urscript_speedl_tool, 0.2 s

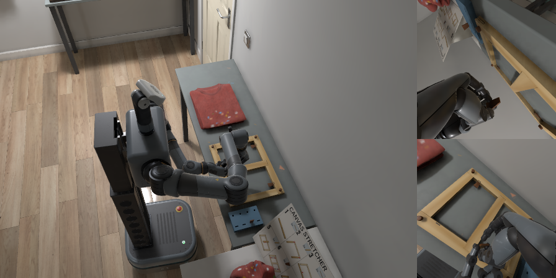R 149 1453 967, -52 84 -14, 81 53 22, 9, tips 17 27 123, 25 61 125, 6 44 73, -13 40 65. L 134 1457 960, 67 11 73, -73 -5 68, 4, tips 16 -32 124, 25 -61 125, 6 -45 64, -13 -42 57. Base. Camera 1575, 1 79 61, 100 -2 0

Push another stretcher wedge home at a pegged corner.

speedl(in_tool([0.000, 0.000, 0.000, 0.00, 0.00, 0.00]), a=5) # right
rq_move(232) # right
set_thumb([0.003, 0.010, -0.003]) # right
set_index([0.000, 0.000, 0.000]) # right
set_middle([0.000, 0.000, 0.006]) # right
set_ring([0.001, -0.001, 0.007]) # right
speedl(in_tool([0.000, 0.000, 0.000, 0.00, 0.00, 0.00]), a=5) # left
rq_move(255) # left
set_thumb([0.000, 0.000, 0.000]) # left
set_index([0.000, 0.000, 0.000]) # left
set_middle([0.000, 0.000, 0.000]) # left
set_ring([0.000, 0.000, 0.000]) # left
set_base([0.000, 0.000, 0.00])
